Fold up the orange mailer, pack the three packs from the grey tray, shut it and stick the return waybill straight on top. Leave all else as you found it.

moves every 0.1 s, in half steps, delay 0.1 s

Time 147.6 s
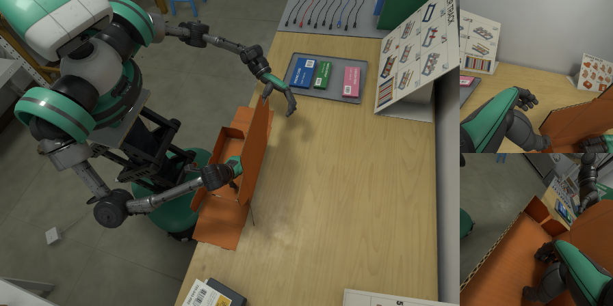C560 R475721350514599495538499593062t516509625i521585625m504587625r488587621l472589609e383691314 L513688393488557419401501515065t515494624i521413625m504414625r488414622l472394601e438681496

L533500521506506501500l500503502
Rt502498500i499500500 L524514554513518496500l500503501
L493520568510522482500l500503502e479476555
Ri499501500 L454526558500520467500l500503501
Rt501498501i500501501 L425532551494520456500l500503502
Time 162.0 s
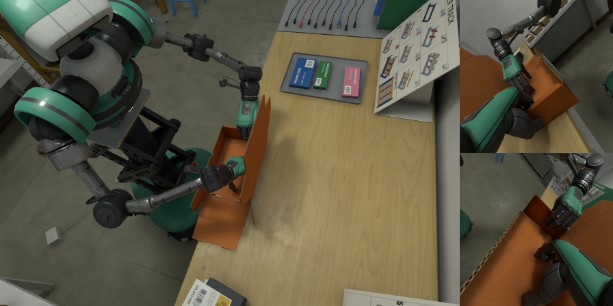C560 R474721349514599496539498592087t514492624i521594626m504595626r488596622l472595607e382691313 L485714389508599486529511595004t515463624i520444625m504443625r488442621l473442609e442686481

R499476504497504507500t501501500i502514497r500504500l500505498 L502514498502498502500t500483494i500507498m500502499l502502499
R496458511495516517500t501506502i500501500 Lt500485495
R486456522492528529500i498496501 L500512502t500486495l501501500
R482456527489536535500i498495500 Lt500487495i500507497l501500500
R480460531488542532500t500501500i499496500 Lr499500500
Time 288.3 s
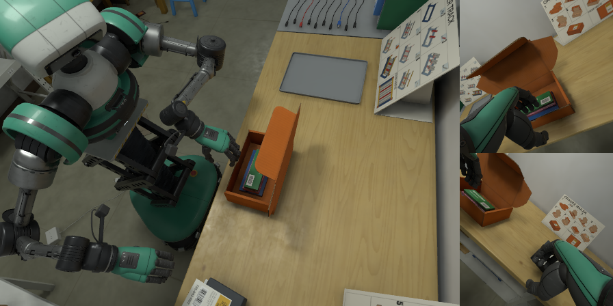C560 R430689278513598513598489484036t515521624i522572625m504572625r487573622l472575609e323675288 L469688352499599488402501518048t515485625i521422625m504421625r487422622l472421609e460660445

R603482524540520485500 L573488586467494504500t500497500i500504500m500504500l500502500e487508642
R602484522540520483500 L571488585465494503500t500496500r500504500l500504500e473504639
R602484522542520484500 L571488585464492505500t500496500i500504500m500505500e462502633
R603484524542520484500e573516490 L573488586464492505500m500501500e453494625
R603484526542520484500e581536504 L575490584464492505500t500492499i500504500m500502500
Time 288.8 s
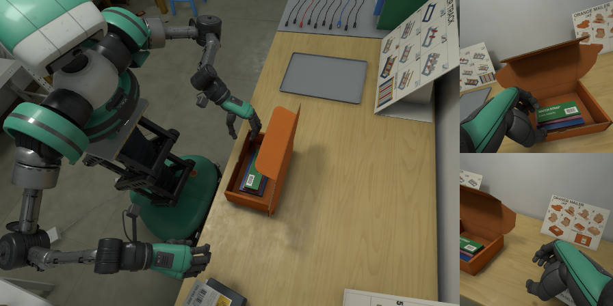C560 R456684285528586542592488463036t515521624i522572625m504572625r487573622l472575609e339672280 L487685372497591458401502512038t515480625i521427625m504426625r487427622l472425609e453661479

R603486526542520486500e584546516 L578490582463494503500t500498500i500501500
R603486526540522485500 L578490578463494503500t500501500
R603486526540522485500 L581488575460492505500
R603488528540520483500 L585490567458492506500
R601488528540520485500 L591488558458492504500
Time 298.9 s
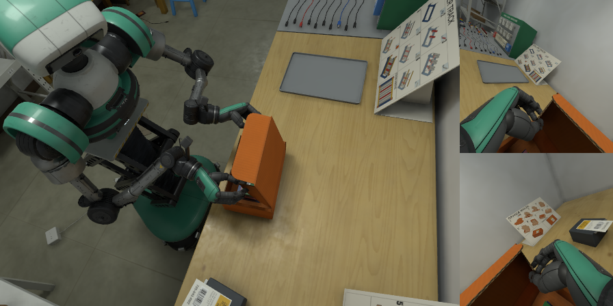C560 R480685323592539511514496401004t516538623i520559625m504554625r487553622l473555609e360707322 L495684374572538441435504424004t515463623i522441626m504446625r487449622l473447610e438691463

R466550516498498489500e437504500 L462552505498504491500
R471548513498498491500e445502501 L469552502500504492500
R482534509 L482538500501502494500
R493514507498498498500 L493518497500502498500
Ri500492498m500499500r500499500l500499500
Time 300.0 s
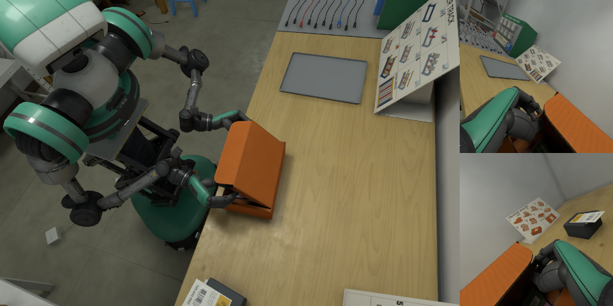C560 R473695324593533516519493402001t517538624i521557625m504552624r487552622l473554609e346706319 L488694376572533438433508426004t516463623i522442626m504447624r487449622l473447610e433693469

R496500489500490500500 L500504508t500502500i500498500m500498500r500497500l500497500
R501500496i499495498m500497498 L501500504500504500500t500503500i500498500m500497500r500497500l500497500
L495498503t500509501i500492500m500489500r500488500l499490500
L488498508t499515501i500486499m500484500r500483500l500482500
L479496514t499519501i499484499m500484500r500481500l500483500e497492516
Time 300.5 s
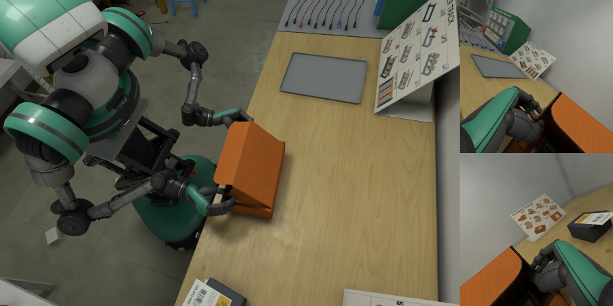C560 R472695321591533523527492404001t517538624i520555624m504553624r487550622l473552609e342703312 L488695378566534433427509433014t516468623i522437626m504441624r487443621l472442610e433691476

L467492524t499519501i499484500m500482501r500481500l501481500e493490523
L460486537t500516500i499487500m500483501r501486501l501485500e489486537
L461486556t500508500r500488500e483478554
L471484553
R500500500t499508497i500496499m501496498 L486490532l500496499
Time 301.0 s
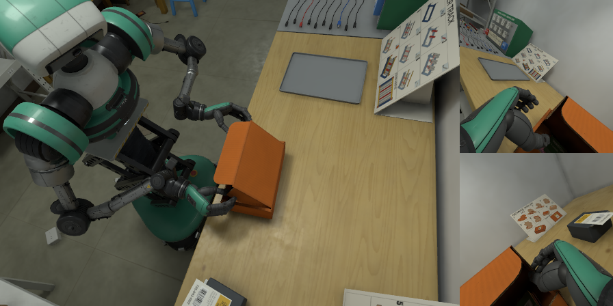C560 R472695321591533523527492404001t517538624i520555624m504553624r487550622l473552609e342703312 L479693385566534433427509433064t515493625i521414625m503414626r488416622l473414610e430688484

hold
hold
hold
hold
L482480476
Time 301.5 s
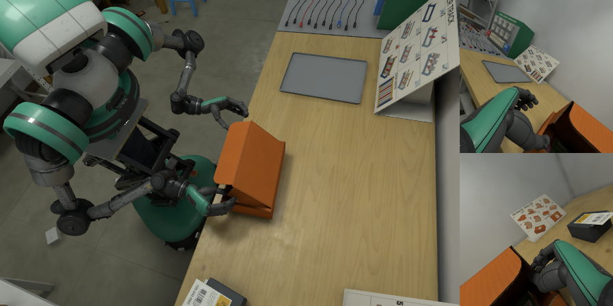C560 R472695321591534523527492404001t518538624i520555624m505553624r487550622l473552609e342703312 L478692389566534433427509433066t515494625i521413625m503412626r487412622l473410609e429686488

L466458453502500500500
L464432436504502501500e522536417
L480418437508504502500e536520411
L507408442516510503500e549498418
L530408451526516505500e556478431
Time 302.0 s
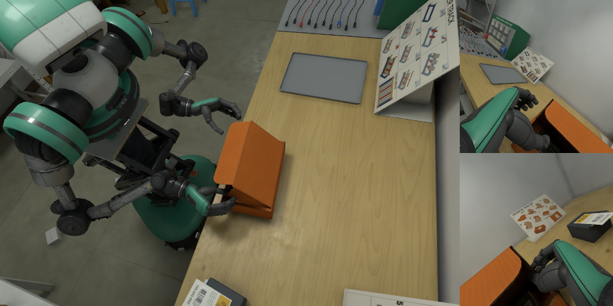C560 R472695321591533523527492404001t518538624i520555624m505553624r487550622l473552609e342703312 L472680379565536433426510433066t515494625i521413625m503412626r487412622l473410609e433691473

L542422461535524507500e558462452
L543442468541528510500e554456466
L536464470545528511500e546456472
L527478468547528511500
L517490467547528509500
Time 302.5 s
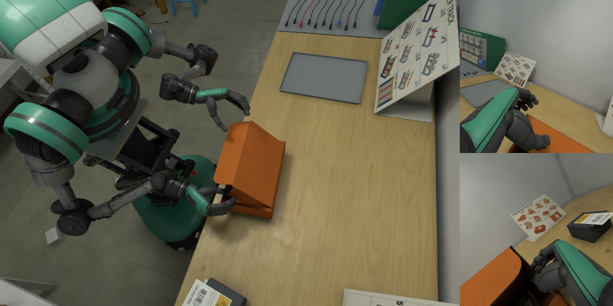C560 R472695321591534523527492404001t518538624i520555624m505553624r487550622l473552609e342703312 L481664368547563438413522456066t515494625i521413625m503412626r487412622l473410609e448681459

Rt498508498 L510498467545530509500
L505502466545530511500
L501506464545528511500
L497510461547528511500
L494516460547528509500e522460451
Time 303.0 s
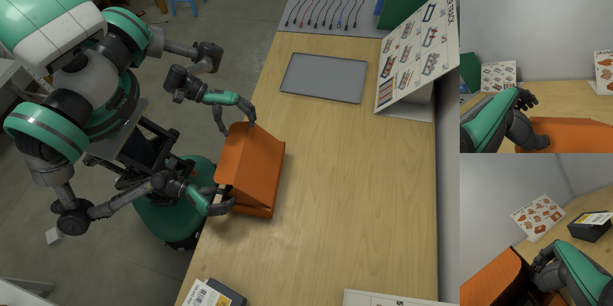C560 R472695321591533523527492404001t517538624i520555624m505553624r487550622l473552609e342703312 L482665360527587459404524489066t515494625i521413625m503412626r487412622l473410609e455672449

Rm500494498 L490518459545528509500e518460450
L487520461541526510500
L488516467535522509500
L489514473527518507500
L490510480520514504500
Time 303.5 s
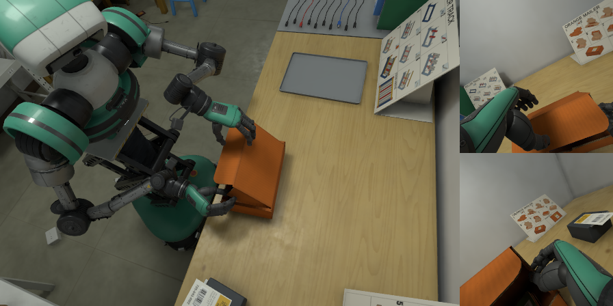C560 R472695320591533523527492404001t516538624i520555624m504552624r487550622l473552609e342703312 L479670353513598487402516516066t515494625i521413625m503412626r487412622l473410609e458665439

Rt500509497 L493512484517510505500
L500520490512506512500e505482487
L507528493508502520500e506482499
L506532499505500517500e503492507
L502532500
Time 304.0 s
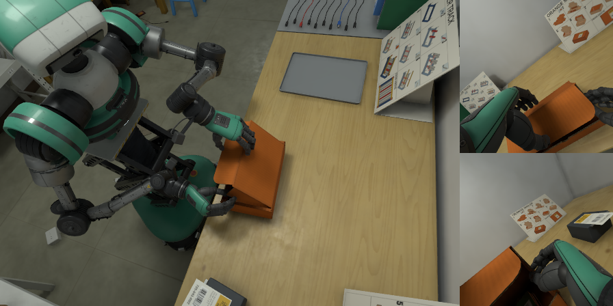C560 R472695320591533523527492404000t516538624i520554624m504551624r487550622l473552609e342703312 L478675349502600500403502525066t515494625i521413625m503412626r487412622l473410609e458661434

L498522502
Rt501509497m500495497r500499500l500499500
Rt502508498i500498500m500495498 Lm501501500
Rt502506498i500499500m500496498 Lr500501500l500502500
Lt500495500i500503500r500505500l500505500
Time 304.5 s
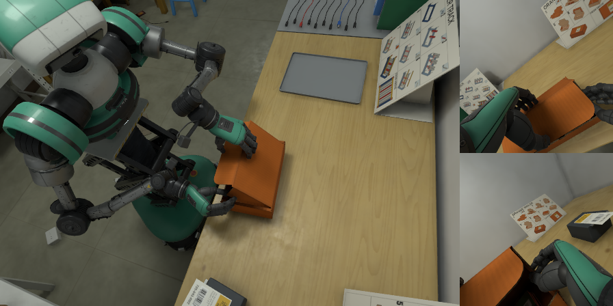C560 R472696321591534523527492404001t516537624i520555625m504552625r487549622l473551609e342703313 L478678349500600500403500525067t515494625i521412625m504412625r487413622l473411609e458662435

Rt500504499m500498499 Lt500493500i500505500m500502500
Rt499500500i500499500m501500500 L500504500500500500500i500504500
Ri500501500m500501500r500501500l500501500 Lr500501500
Rt500499500i500502500m500502500r500502500l500502500
Rt500499500i500503500m500503500r500503500l500503500 Lt501500500i500502500
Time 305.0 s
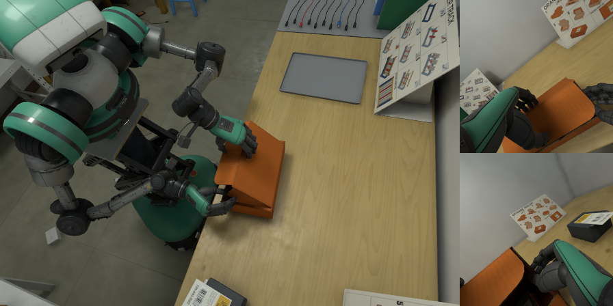C560 R472695321591533523527492404004t515535625i520556625m504553624r487550622l473552609e342703312 L478678349501600500403501525061t515489625i521413625m504413625r487416622l473415609e458662435

Rt501498500i500503500m500503500r500504500l500504500 Lt500502500i500501500m501500500
Rt500491499i500509500m500511500r500511500l500509500 Lt500503500m500499500
Rt500487499i500514500m500514500r500515500l498517500
Rt500489500m500515501r500517500l499513500 Lt500502500i500500501
Ri501507501r500511500l500510500 Lt500502500
Rr500506500l501506500
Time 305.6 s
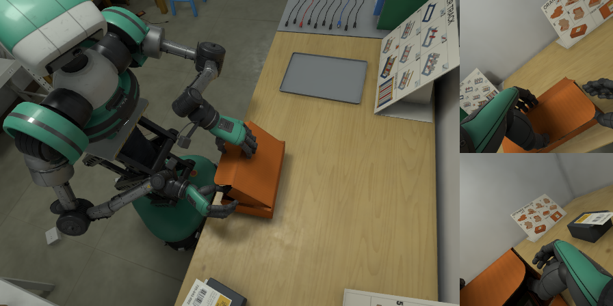C560 R472695321591533523527492404033t515522624i520571625m504570625r487569622l472570609e342703312 L478679349501600500403500525064t515492625i521413626m504412625r487416622l473415609e458662435

hold
Lt500498500i500502500m500501500
Lt500496500i500503500
R498500498 Lt500495500
Li500503500m500502500l500502500
R498498500 Lt500499500
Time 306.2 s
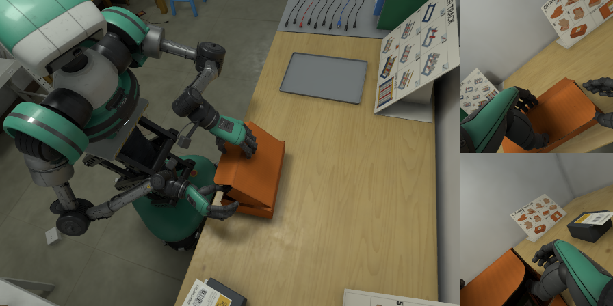C560 R472696320591533523527492404036t515521624i521572626m504572625r487573622l473575609e342703312 L478679349501600500403500525062t515490625i521413626m504413625r487416622l473415609e458662435

R496498499 Li500502500m500501500
R492496500 Lt500501500
R484496501e485494491 Lt500501500i500501500
R469494500 Lt500501500
R456492496 Lt500501500
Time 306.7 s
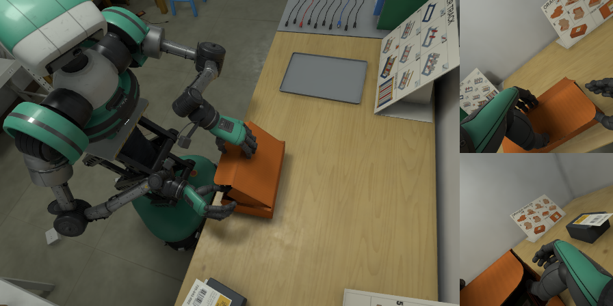C560 R469695320591534523527492404036t515521624i521572626m504572625r487573622l473575609e339702311 L478679349500600500403500525062t515491625i521414626m504413625r487416622l473417609e458662435

R449488480 Lt500501500
R446486461e441462466 L498500502
R475480450497492504500e467448439 Lt500501500
R524476450492478511500e516436407 Li500501500
R570472455489464516500e562424390
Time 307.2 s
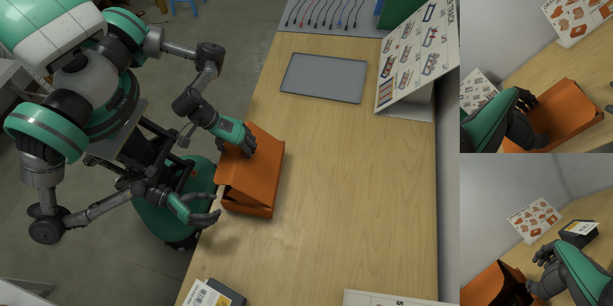C560 R462691312589537528534491406036t515521624i521572626m504572625r487573622l473575609e331691299 L478678349501600500403501525063t515492625i521413626m504413625r487416622l473417609e458662435

R594476457486458520500e587412389
R603482463486456520500e597414409
R606490468486456520500e603436443
R606500478488456520500e609462472
R610510491488454522500e622470489
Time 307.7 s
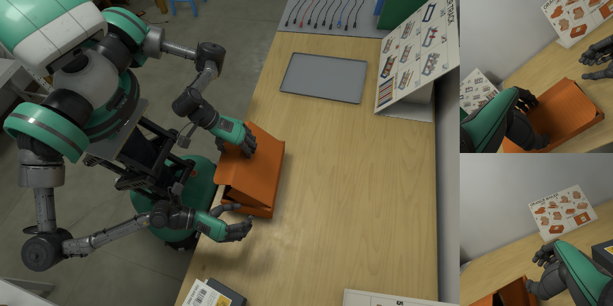C560 R486689305566554552567489427036t515521624i521572626m504572625r487573622l473575609e355675281 L478679349501600500403500525063t515492625i521414626m504414625r487416622l473417609e458662435

R609522505486454522500
R607530515484454521500
R599542527484454521500
R590550540484452521500
R578558550486454520500
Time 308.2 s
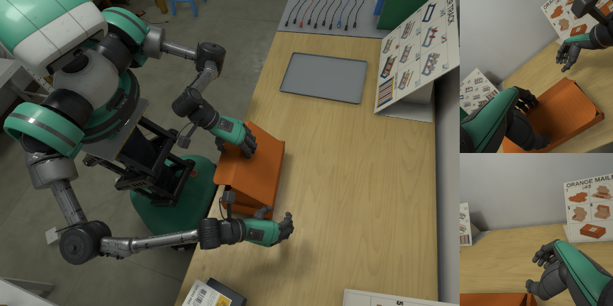C560 R507697308534569564590496456036t515521624i521572626m504572625r487573622l473575609e381670284 L478679349500600500403500525064t515492625i521414626m504414625r487416622l473417609e458662435

R562560557486456518500
R544558555487462516500
R527546548489470514500
R508532534492482509500
R488514522495492503500
